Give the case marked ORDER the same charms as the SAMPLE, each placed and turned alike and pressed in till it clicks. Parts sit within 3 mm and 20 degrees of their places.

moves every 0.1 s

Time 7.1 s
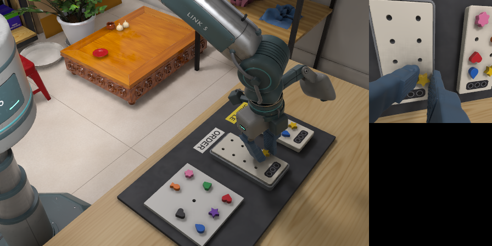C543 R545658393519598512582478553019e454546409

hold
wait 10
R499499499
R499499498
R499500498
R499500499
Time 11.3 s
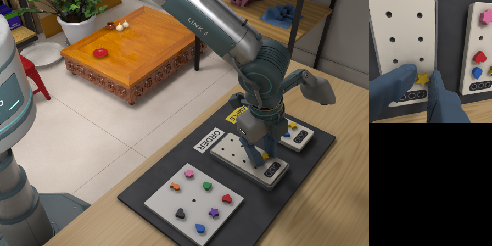C543 R545660392518598512582478553023e455548409

R498487500
R497485499
R489488495500502500500
R480490488500504499500
R466493481501506499500
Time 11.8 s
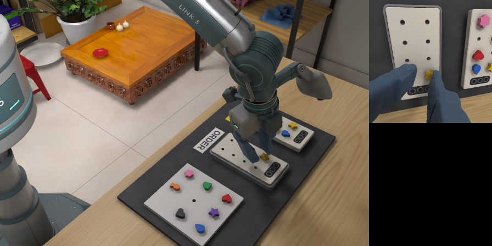C543 R541654389520597511583477550023e452540408

R457494475501507499500
R452497472501508499500
R452500473500509500500
R457505476500508500500
R464509480500506500500
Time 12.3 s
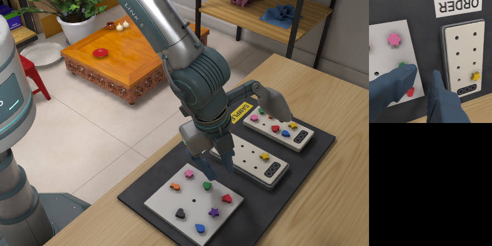C543 R518655377523597509589475538023e443525400

R474510486500504500500
R483507491500503500500
R492503496
hold
hold
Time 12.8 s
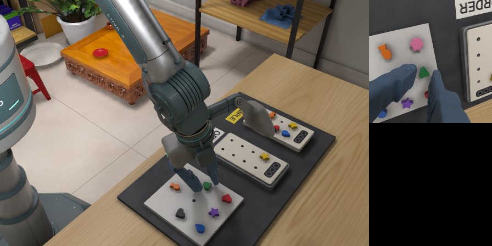C543 R513658373524597509590475535023e441524396

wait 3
R499498501
hold
hold
R499499501
hold
hold
R501503501
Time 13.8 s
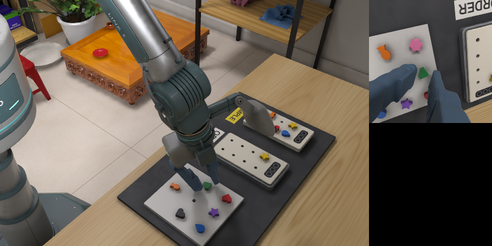C543 R513658373524597509590475535023e441524397

R503507501500501500500
R502509501
R500509501
R498507500
R498506500500500500496
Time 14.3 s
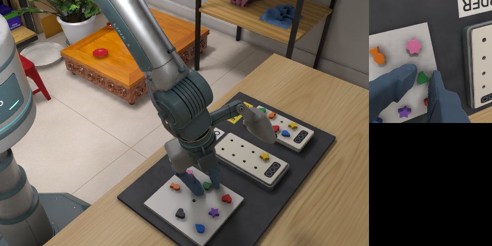C543 R513662374523597509591475534022e442527396

hold
R499503500500500500490
hold
hold
hold
R499501500500500500494
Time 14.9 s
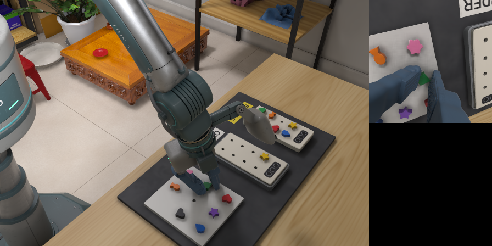C543 R513663374523597509591475534016e443528396

R499500500
R500497500
R500490500
R499483501500499500500
R500482504500493499500
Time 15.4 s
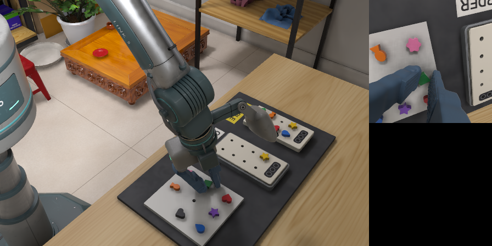C543 R514660373523597509591475534016e442525397

R501488509500485500500
R504491515500476500500
R506490518500469500500
R506490520500466500500
R505492520500465500500
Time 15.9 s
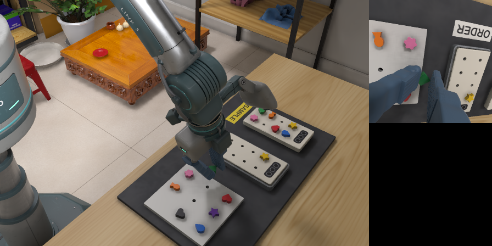C543 R516655380518597517568475569016e442525399

R505495521500465500500
R505497520501465500500
R505498520501465500500
R505498519500465500500
R505498519500466500500
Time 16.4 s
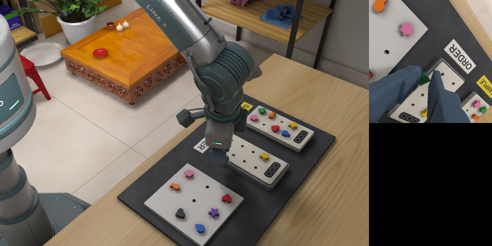C543 R519654390504597525515475596016e447531403

R505499519500466501500
R504500519500465501500
R504501519500465500500
R504501518500465500500
R504502518500466500500
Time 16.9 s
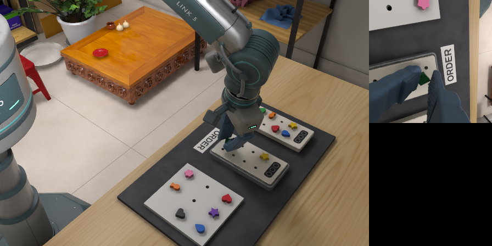C543 R522654400489597522456475586016e453539409

R505502516500470500500
R503503514500475500500
R502502509500482500500
R500501505500488500500
R499504502
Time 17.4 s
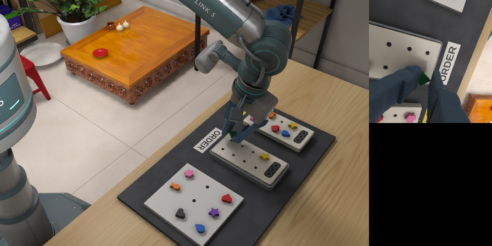C543 R524656406481597516426475562016e456545415

R499507501
R498507500500500500500
hold
hold
hold
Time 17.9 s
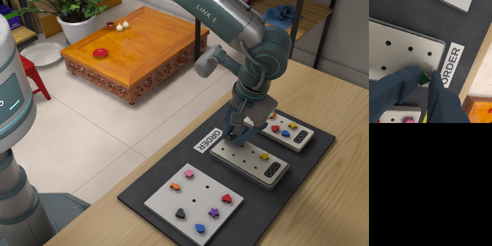C543 R524659406480597516425475561016e456547415

R499498500
hold
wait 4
R498499500
R497500500
R497503500
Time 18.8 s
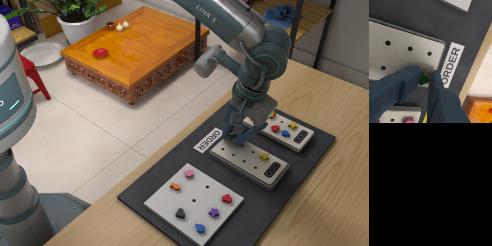C543 R524659406480597516425475561016e456548415

R498504500
hold
R498501500
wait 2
R498503500500500500490
R498505500
R497508501
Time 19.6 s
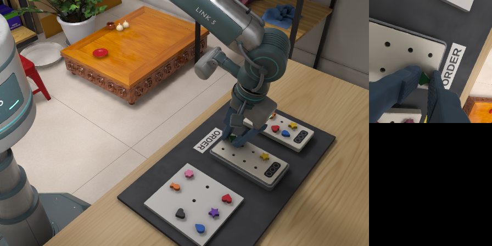C543 R524660406481597516425475561016e457549415

R497510501
R497510501500500500500
R497509501
R497504501
R498499501
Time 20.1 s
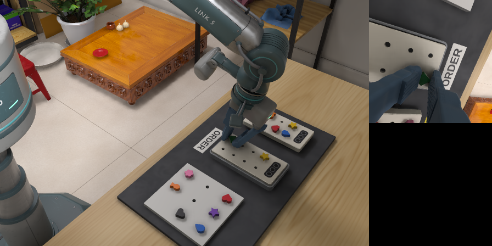C543 R524660406481597516425475561016e457549415

R498497500
R498495500
hold
hold
hold
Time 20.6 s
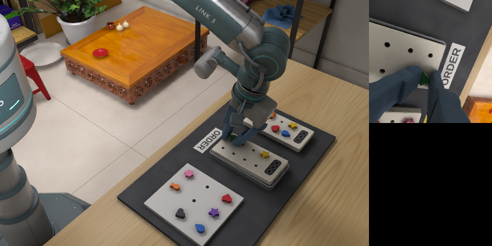C543 R524659406481597516425475561016e456548415

hold
hold
R498498500
R498498499
hold
R498498499
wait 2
R498500500
R498502500500500500510
R498502500500500500505
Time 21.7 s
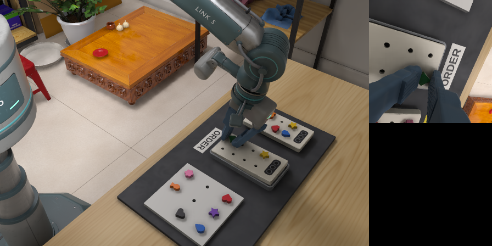C543 R524660406481597516425475561016e456548415

hold
hold
R498499499
R498495499
R498491500
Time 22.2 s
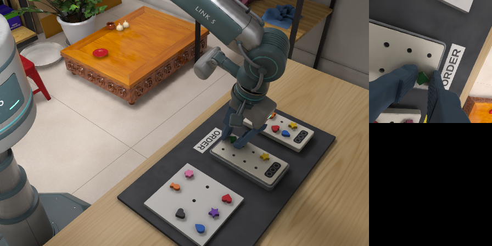C543 R524659406481597516425475561021e456548415

R498487500
R497486499500500500504
R491488492500499500500
R484491484500498499500
R474493474499496499500
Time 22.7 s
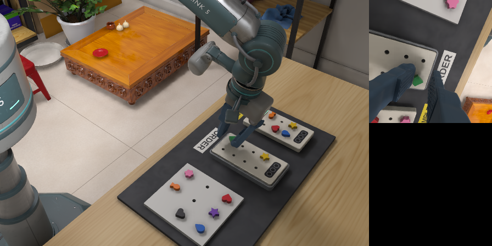C543 R520654402481597515424476560025e454541413

R467494467499495499500
R463496464499494499500
R463498463499495499500
R463500463499495500500
R464502463499494500500
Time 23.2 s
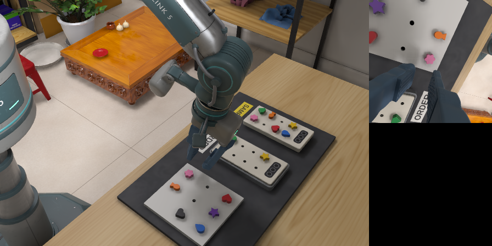C543 R502654384481597512418478553025e447529404

R468506467499495500500
R472508473499496500500
R480508481499497500500
R487505488
R494502495500499500500
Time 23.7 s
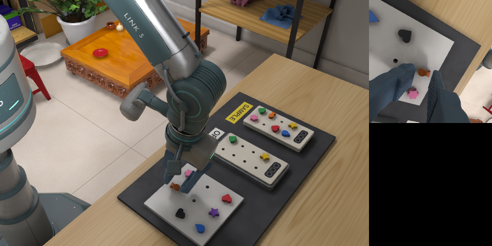C543 R492658373482598510415479548025e443527397

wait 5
R499499501
hold
hold
hold
R498503502
